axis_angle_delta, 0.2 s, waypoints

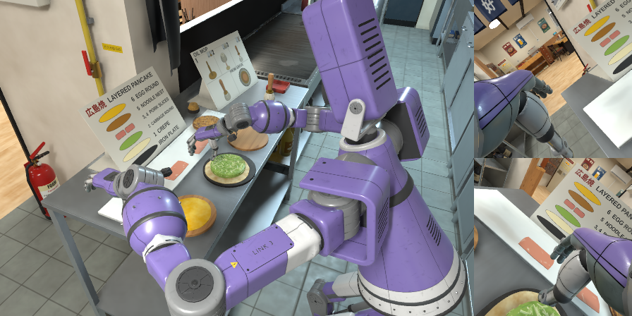R 620 -62 83, 16 5 -99, 92 36 17, 61, tips 15 9 124, 21 85 125, 4 85 125, -13 85 122. L 602 336 190, 34 0 -94, -94 0 -34, 96, tips 15 12 123, 21 -106 124, 4 -106 125, -13 -107 122. Base. Camera -31 699 824, 44 -67 -60, -83 -56 2

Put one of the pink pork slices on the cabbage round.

right position: 3.3 3.7 -0.8; rotation: -0.29 0.36 -0.89 8.5; gripper: 6.8; thumb: 0.0 -0.4 0.0; index: 0.0 0.4 0.0; middle: 0.0 0.4 0.0; ring: 0.0 0.4 0.0
left position: 0.0 0.0 0.0; rotation: -0.73 0.27 -0.62 0.1
base: 0.0 0.0 0.0
